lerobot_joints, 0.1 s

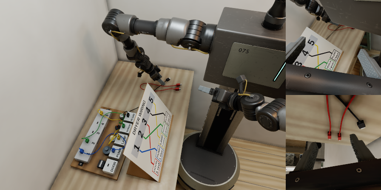R joints -29 93 -77 115 -1 8 138, -70 -449 100, -27 50 -82, -80 -59 -10, 67. L joints 104 2 -118 132 0 -1 -138, 188 -128 387, -52 -69 -50, -40 72 -57, 110. Torso joints 933. Base. Camera 807 -136 1058, -57 -30 -77, -40 91 -6
{"right_j1.pos": -29.3, "right_j2.pos": 93.1, "right_j3.pos": -77.2, "right_j4.pos": 114.9, "right_j5.pos": -0.9, "right_j6.pos": 8.4, "right_j7.pos": 137.9, "right_grip.pos": 61, "left_j1.pos": 104.3, "left_j2.pos": 1.6, "left_j3.pos": -117.6, "left_j4.pos": 132.1, "left_j5.pos": -0.1, "left_j6.pos": -1.5, "left_j7.pos": -137.8, "left_grip.pos": 100, "t1.pos": 933.4, "forward.pos": 0.0, "left.pos": 0.0, "turn_left.pos": 0.0}

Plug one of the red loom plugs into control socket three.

{"right_j1.pos": -30.1, "right_j2.pos": 87.0, "right_j3.pos": -77.8, "right_j4.pos": 108.9, "right_j5.pos": -3.3, "right_j6.pos": 17.3, "right_j7.pos": 144.5, "right_grip.pos": 73, "left_j1.pos": 104.3, "left_j2.pos": 1.6, "left_j3.pos": -117.6, "left_j4.pos": 132.1, "left_j5.pos": -0.1, "left_j6.pos": -1.5, "left_j7.pos": -137.8, "left_grip.pos": 100, "t1.pos": 933.4, "forward.pos": 0.1, "left.pos": 0.0, "turn_left.pos": 0.0}
